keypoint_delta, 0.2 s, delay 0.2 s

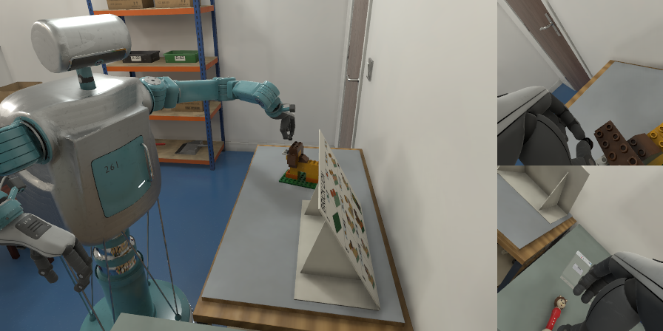R -337 436 422, 0 100 0, 98 0 -18, 43, tips 15 18 124, 21 76 125, 4 76 126. L 137 488 1130, 16 98 -7, -44 0 -90, 0, tips 17 -35 106, 19 -54 108, 7 -44 65. Base. Camera 659, -2 47 88, 100 4 0

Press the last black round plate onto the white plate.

R500500500496500501505500499t500500500i500501500m500500500 L498506499500500499500500499t500498499i500502499m500500502
